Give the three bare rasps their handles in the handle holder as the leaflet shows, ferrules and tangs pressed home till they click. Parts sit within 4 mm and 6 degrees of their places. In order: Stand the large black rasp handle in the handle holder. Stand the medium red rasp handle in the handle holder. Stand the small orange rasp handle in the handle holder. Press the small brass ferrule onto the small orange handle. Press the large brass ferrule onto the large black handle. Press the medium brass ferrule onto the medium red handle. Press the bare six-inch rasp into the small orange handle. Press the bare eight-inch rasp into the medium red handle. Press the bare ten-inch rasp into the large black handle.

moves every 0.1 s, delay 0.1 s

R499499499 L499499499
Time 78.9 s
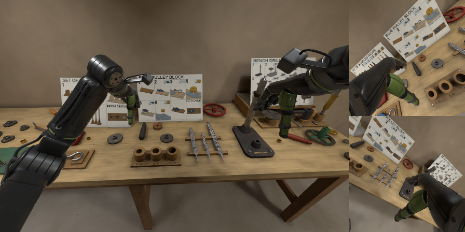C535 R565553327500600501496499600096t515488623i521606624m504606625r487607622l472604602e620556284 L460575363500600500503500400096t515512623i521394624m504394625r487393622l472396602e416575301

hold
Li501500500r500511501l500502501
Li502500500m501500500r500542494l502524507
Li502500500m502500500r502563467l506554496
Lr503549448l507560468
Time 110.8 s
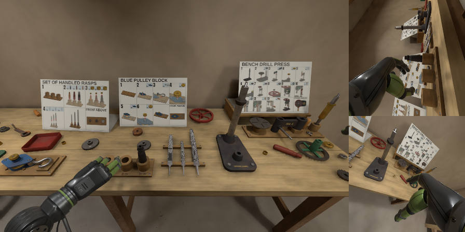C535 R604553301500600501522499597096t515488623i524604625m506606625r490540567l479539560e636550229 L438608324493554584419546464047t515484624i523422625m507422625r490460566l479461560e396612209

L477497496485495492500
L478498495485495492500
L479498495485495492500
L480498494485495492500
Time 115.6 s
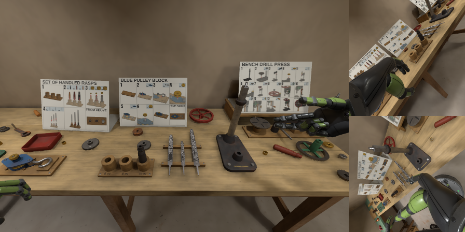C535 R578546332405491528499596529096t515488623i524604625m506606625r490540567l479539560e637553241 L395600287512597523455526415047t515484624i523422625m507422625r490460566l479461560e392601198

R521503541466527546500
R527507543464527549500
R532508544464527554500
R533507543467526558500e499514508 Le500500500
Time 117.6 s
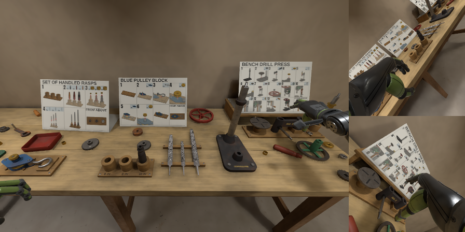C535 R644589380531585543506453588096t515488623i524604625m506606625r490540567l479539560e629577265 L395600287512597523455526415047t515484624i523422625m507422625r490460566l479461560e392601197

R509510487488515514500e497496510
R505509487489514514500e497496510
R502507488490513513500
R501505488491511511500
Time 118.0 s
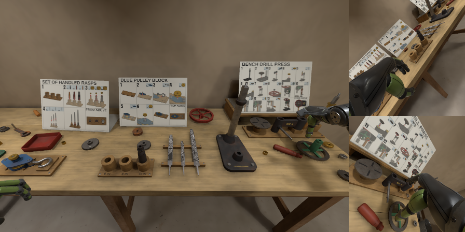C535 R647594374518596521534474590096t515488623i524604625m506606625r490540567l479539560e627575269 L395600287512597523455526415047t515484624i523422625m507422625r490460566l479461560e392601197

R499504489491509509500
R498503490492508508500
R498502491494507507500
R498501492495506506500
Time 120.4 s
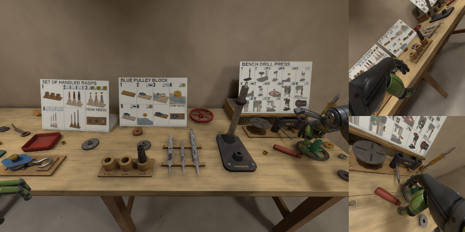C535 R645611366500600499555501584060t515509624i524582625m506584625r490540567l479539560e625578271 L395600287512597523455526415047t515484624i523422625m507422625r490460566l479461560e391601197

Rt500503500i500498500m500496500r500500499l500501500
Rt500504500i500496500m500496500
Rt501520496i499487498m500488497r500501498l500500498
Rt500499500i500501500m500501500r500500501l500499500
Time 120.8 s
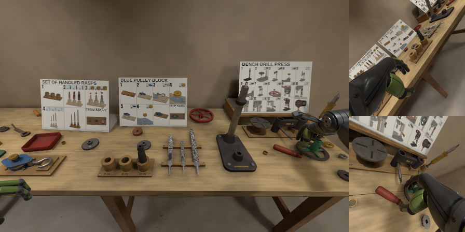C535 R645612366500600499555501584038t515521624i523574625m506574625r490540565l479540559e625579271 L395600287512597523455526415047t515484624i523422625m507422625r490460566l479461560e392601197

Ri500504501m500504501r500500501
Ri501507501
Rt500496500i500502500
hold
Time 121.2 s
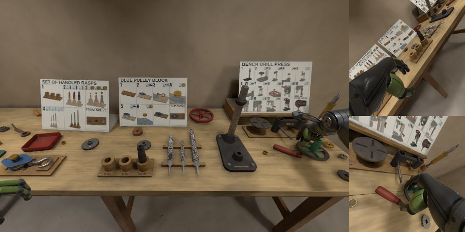C535 R645612366500600500555501583048t515515624i524578626m506578626r490540566l478539559e625579271 L395600287512597523455526415047t515484624i523422625m507422625r490460566l479461560e392601197

hold
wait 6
R495511501500501500500t500504500i500498500m500498500
R492522502500502500500t500509499i500496499m500495499r500500498l501501499
R492527502500502500500t500504500i500498500m500498500r500501500l501501500
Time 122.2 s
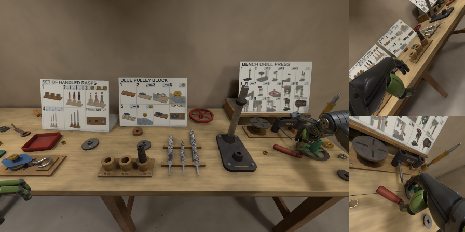C535 R644617366500600499556501583042t515519624i523576625m506576625r490540566l479539559e625581271 L395600287512597523455526415047t515484624i523422625m507422625r490460566l479461560e392601198

R493526502t500498500r500500501
R495524501m500502500r500500501l500500501e498506499
R498519501
R500510500
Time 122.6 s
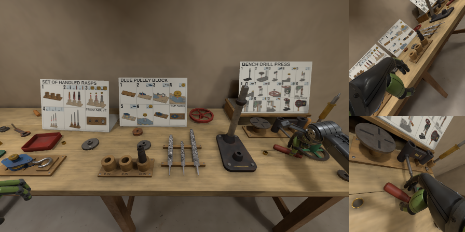C535 R642627367500600500557500582043t515517624i523575625m506576625r490540566l479539560e624584270 L395600287512597523455526415047t515484624i523422625m507422625r490460566l479461560e392601198

Rt500505500i500495500m500495500
R501501501500501500500i500495500m500495500
Ri500495500m500495500
R499499500t500504500i500495500m500495500
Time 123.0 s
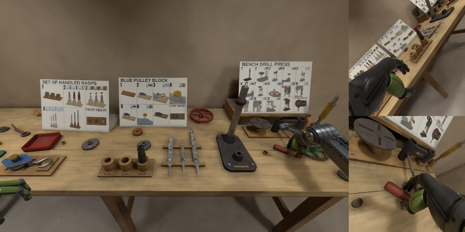C535 R642629367500600500558500582034t515522624i523570625m506572625r490540566l479539560e623584270 L395600287512597523455526415047t515484624i523422625m507422625r490460566l479461560e392601197

Ri500495500m500495500
Rt500503500i500495500m500495500
Rt500504500i500495500m500495500
Ri500494500m500495500
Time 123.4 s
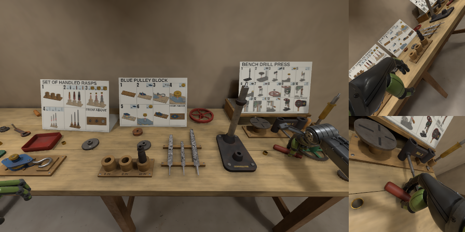C535 R642628367500600500558500582025t515525624i524565626m506564625r490540566l479539560e623584270 L395600287512597523455526415047t515484624i523422625m507422625r490460566l479461560e392601197

Rt500499500i500500499m500495500
Rt500502500i500497499m500499500
Rt501509498i499495499m500498499r500500499l500500499
Rt501517496i499492498m500496497r500500497l500500497
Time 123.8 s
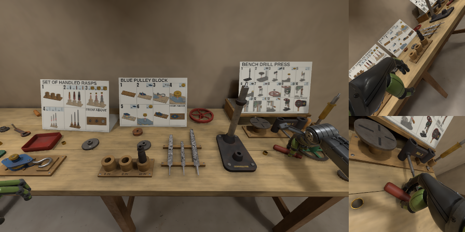C535 R642628367500600500558500582023t515525624i524563626m506563625r490540566l479539559e623584270 L395600287512597523455526415047t515484624i523422625m507422625r490460566l479461560e392601197

Rt502519495i499490497m500493497l501500497
R500498500r500500497
R500488500r500500497l501501498
R498475501500499500500i498490497m499493497r500500497l500500498
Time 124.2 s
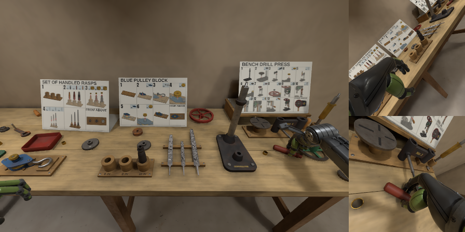C535 R642625367500600500558500582022t515526624i524563626m507563625r490540562l479540556e624584270 L395600287512597523455526415047t515484624i523422625m507422625r490460566l479461560e392601197

R491466503499494498500r500500497l500500498
R482463505499489495500r500500497l500500498
R474461505499486494500
R469461504499484494500r500501498l500501498
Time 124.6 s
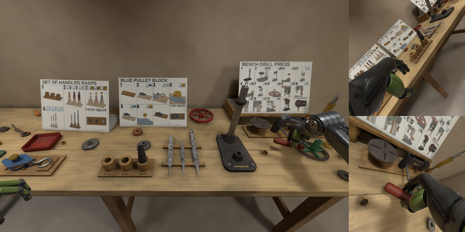C535 R633609368507600500543497590022t515526624i524563626m506562625r490540559l479540553e624580272 L395600287512597523455526415047t515484624i523422625m507422625r490460566l479461560e392601197

R466462503500483494500
R463463501500483494500
R461464499501483494500r499501499l500501499
R459465498502482494500
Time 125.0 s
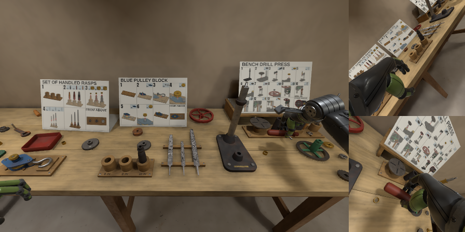C535 R619595368516599503521493598022t515526624i524563626m506562625r490541557l478541552e624576274 L395600287512597523455526415047t515484624i523422625m507422625r490460566l479461560e392601197

R458467497503483495500
R457469497503483495500t502518495r500501499e498492507
R456470496504483495500
R455472496505484495500
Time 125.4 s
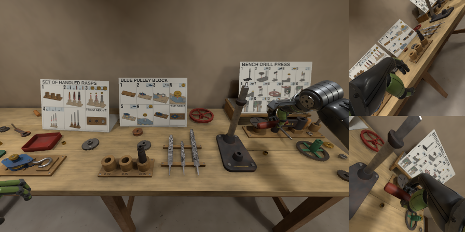C535 R598580366523596516491486599022t515526624i524563626m506562625r490542556l478542551e623574277 L395600287512597523455526415047t515484624i523422625m507422625r490460566l479461560e392601197

R453474495506484495500
R452475495506484495500
R452476495506484495500
R452479495507485495500
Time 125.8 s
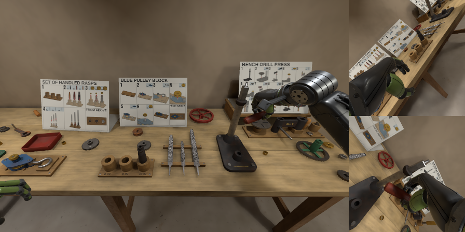C535 R580570365525592529469480593022t515526624i524563626m506562625r490542556l478542551e619573283 L396600287512597523455526415047t515484624i523422625m507422625r490460566l479461560e392601197

R451481495508485495500
R450482495508485495500
R450484495509486495500
R450486495510486495500
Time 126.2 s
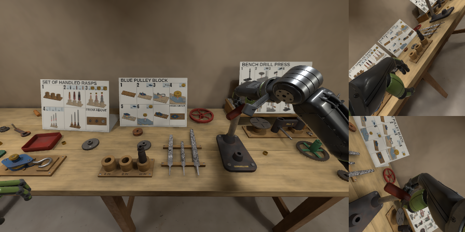C535 R556562362524584548446471579022t515526624i524563626m506562625r490542556l478542551e613572291 L396600287512597523455526415047t515484624i523422625m507422625r490460566l479461560e392601197

R449488496510486495500
R449489496510487494500e480497519
R449492495511487494500
R452494495511488494500
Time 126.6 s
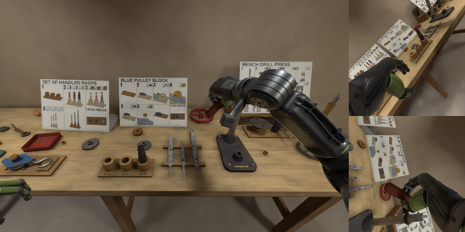C535 R536558360521575563431466563022t515526624i524563626m506562625r490542556l478542551e604572299 L396600287512597523455526415047t515484624i523422625m507422625r490460566l479461560e392601197

R471496497507493496500
R491498499
hold
hold
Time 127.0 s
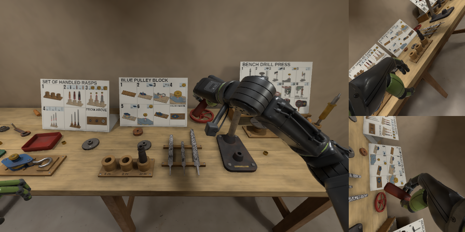C535 R528557360519570569426464557022t515526624i524563626m506562625r490542556l478542551e600572301 L396600287512597523455526415047t515484624i523422625m507422625r490460566l479461560e392601197

hold
hold
R502500500
hold
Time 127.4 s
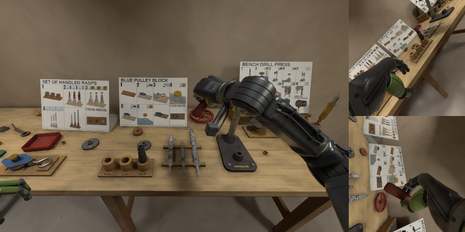C535 R528557360519570569426464557022t515526624i524563626m506562625r490542556l478542551e600572301 L396600287512597523455526415047t515484624i523422625m507422625r490460566l479461560e392601197

hold
R502499500
hold
R498499499501499500500
R479498498505495497500
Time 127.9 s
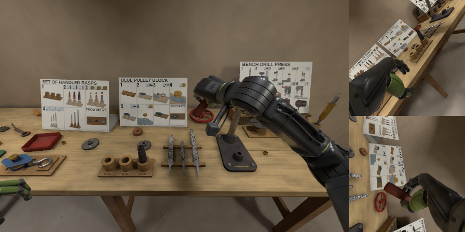C535 R528557360519569570425464556022t515526624i524563626m506562625r490542556l478542551e600572301 L396600287512597523455526415047t515484624i523422625m507422625r490460566l479461560e392601197

R459499497510491494500
R450499496512489492500
R449501496513489491500
R451503496513489492500
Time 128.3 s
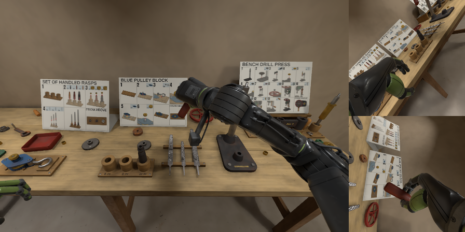C535 R508556359515555582414465538022t515526624i524563626m506562625r490542556l478542551e588573307 L396600287512597523455526415047t515484624i523422625m507422625r490460566l479461560e392601197

R452505496513490492500
R454507497513491491500e472502509
R454509497513491490500e472500508
R455511497513491490500e472501507
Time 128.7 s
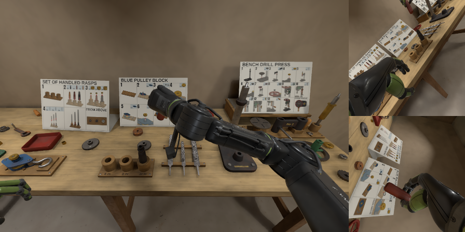C535 R484559357508533594405473517022t515526624i524563626m506562625r490542556l478542551e576574311 L396600287512597523455526415047t515484624i523422625m507422625r490460566l479461560e392601197

R456512496513492490500
R457514496513492490500
R458516496513493489500
R461519496513493488500
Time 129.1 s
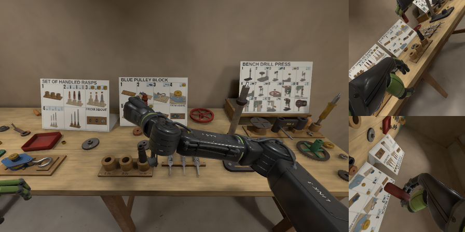C535 R466564356502516599401485504022t515527624i524563626m506562625r490542556l478542551e563576312 L396600287512597523455526415047t515484624i523422625m507422625r490460566l479461560e392601197

R462521495512494489500
R463526493509496491500e470507498
R464530490506497494500e469511495
R470535486503498497500e473520491
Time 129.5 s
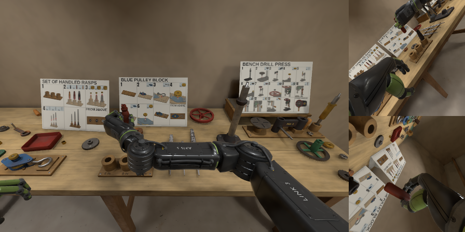C535 R448577352497500600400499497022t515527624i524563626m506562625r490542556l478542551e551580311 L396600287512597523455526415047t515484624i523422625m507422625r490460566l479461560e392601197

R479540482502499499500e479525489
R493539478e492525489
R506535477
R512527479
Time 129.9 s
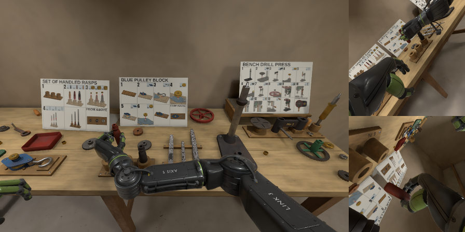C535 R445592344496499600400500496022t515527624i524563626m506562625r490542556l478542551e547591306 L396600287512597523455526415047t515484624i523422625m507422625r490460566l479461560e393601197

R513519484
R508510491
hold
hold
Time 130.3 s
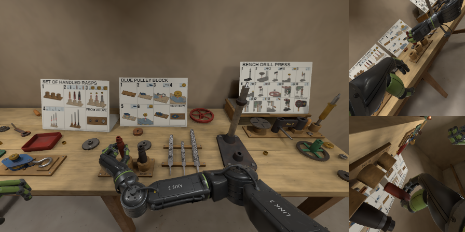C535 R448598339496499600400499496022t515527624i524563626m506562625r490542556l478542551e549595304 L396600287512597523455526415047t515484624i523422625m507422625r490460566l479461560e392601197

hold
hold
R502507500499500502500
R502515501499500504500
R501518501
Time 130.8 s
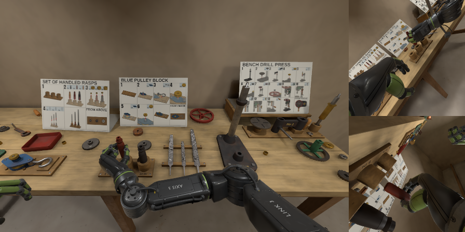C535 R448600340496500600400498496022t515527624i524563626m506562625r490542556l478542551e550597303 L396600287512597523455526415047t515484624i523422625m507422625r490460566l479461560e393601197

R501518500
R501518499e499506496
R501517500
R501514500
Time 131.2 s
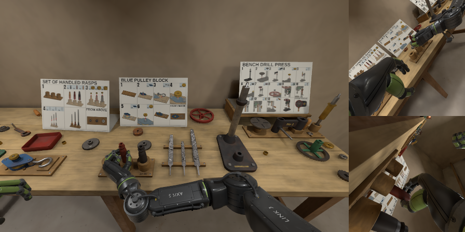C535 R448608340496500600400496496022t515527624i524563626m506562625r490542556l478542551e550601301 L396600287512597523455526415047t515484624i523422625m507422625r490460566l479461560e393601197

R501511499
R501508499
R501506500
R501503500m500494498r500501499
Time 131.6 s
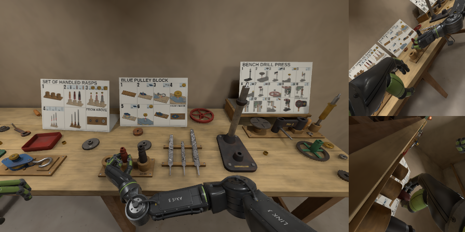C535 R448613340496500600400496496022t515527624i524563626m506563625r490542556l478542551e550603299 L396600287512597523455526415047t515484624i523422625m507422625r490460566l479461560e393601197

hold
hold
Rt501509498i499495499m500497499
Rt500499500i500499500m500499500
Rt500498500i500502500m500502500r500499500
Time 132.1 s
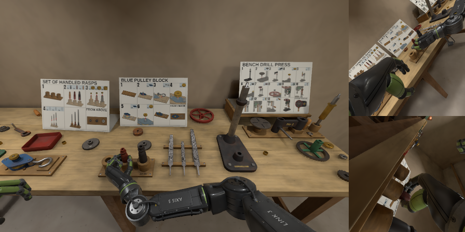C535 R448614340496500600400496496022t515526624i524564626m506563625r490543556l478542551e550603299 L396600287512597523455526415047t515484624i523422625m507422625r490460566l479461560e393601197

Rt500496500i500504500m500504500
Rt500493500i500510500m500509500r500499502l500499501
Rt501495500i500508499r500499506l500499503
Rt501499500l500499503
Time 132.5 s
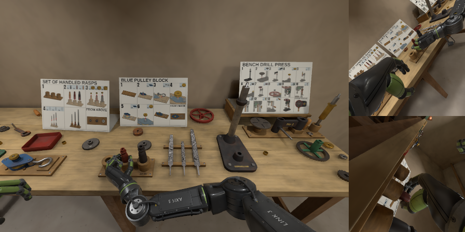C535 R448614340496500600400496496038t515519624i524572626m506571625r490541558l478541552e550603299 L396600287512597523455526415047t515484624i523422625m507422625r490460566l479461560e393601197

Ri500501500r500499503l501499506
Rr500500502l501499504
Ri500499500r500500502l501499504
Rr500500502l500500502
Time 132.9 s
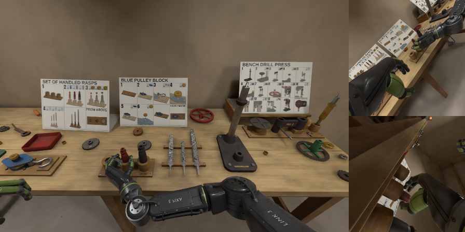C535 R448614340496500600400496496038t515521624i524573626m506573625r490541563l479539558e550603299 L396600287512597523455526415047t515484624i523422625m507422625r490460566l479461560e393601197

Rr500500502
Rr500500502l500500501
R501499493
R501499481
R505495473498500502500t500495500i500506500m500506500
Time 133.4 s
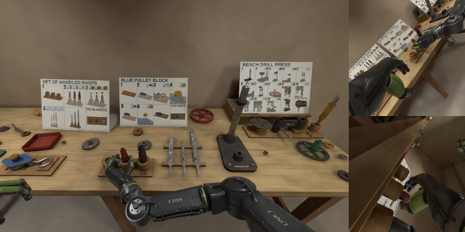C535 R448614337496500600400496496037t515521624i524572625m506573625r490541565l479539560e550604298 L396600287512597523455526415047t515484624i523422625m507422625r490460566l479461560e393601197

R512487472494502504500e505504498
R521478479490504505500
R528471489487505507500
R533468498485507508500
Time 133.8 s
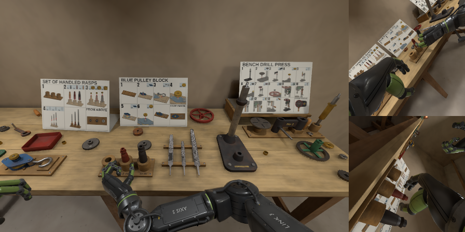C535 R455608327499511599400490500048t515516624i524578625m506578625r490541565l479539560e555605298 L396600287512597523455526415047t515484624i523422625m507422625r490460566l479461560e393601198

R535467505484507508500
R536468508484507509500e517491506
R538469510485508509500
R539471510485508508500
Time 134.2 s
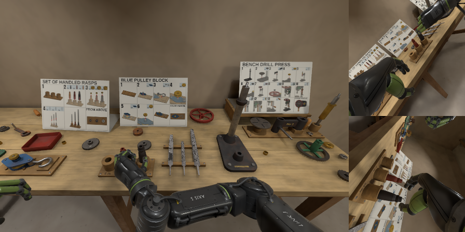C535 R470595329506535593403479514048t515516624i524578625m506579625r490541565l479539560e563602301 L396600287512597523455526415047t515484624i523422625m507422625r490460566l479461560e392601198

R540473510485507508500
R541475510486508509500
R542477510486508509500
R544480509486508509500e524491500
